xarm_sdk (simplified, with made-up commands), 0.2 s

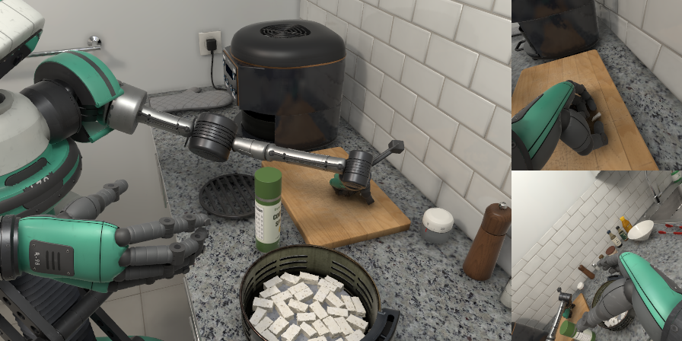R 507 -109 376, 7 97 -22, 99 -9 -6, 96, tips 15 -12 123, 21 106 124, 4 106 125, -13 107 122, -28 104 102. L 615 490 18, 31 33 -89, 74 -67 1, 11, tips 17 -29 106, 18 -66 107, 6 -43 75, -10 -40 66, -21 -39 59. Camera 777 -385 673, -39 73 -56, 89 46 -1
right.set_servo_cartesian([506.9, -109.0, 376.5, -166.1, -76.7, 71.5])
right.set_gripper_position(850)
right.move_thumb(14.9, -12.0, 123.1)
right.move_index(21.1, 105.6, 124.2)
right.move_middle(3.9, 106.3, 125.3)
right.move_ring(-12.6, 106.7, 121.6)
right.move_little(-28.1, 104.4, 102.2)
left.set_servo_cartesian([615.3, 489.6, 18.3, 179.5, -26.5, 48.0])
left.set_gripper_position(98)
left.move_thumb(17.4, -28.5, 106.1)
left.move_index(17.8, -65.8, 107.3)
left.move_middle(6.1, -43.5, 74.7)
left.move_ring(-9.9, -40.0, 65.7)
left.move_little(-20.9, -39.0, 59.2)

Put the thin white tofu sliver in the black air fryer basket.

right.set_servo_cartesian([507.1, -109.0, 376.4, -166.1, -76.7, 71.5])
left.set_servo_cartesian([615.3, 489.5, 17.9, 179.6, -26.5, 48.0])
left.set_gripper_position(83)
left.move_thumb(17.2, -30.9, 106.2)
left.move_index(17.7, -63.8, 107.3)
left.move_middle(6.1, -43.3, 75.0)
left.move_ring(-9.9, -40.3, 65.2)
left.move_little(-21.4, -38.9, 58.9)
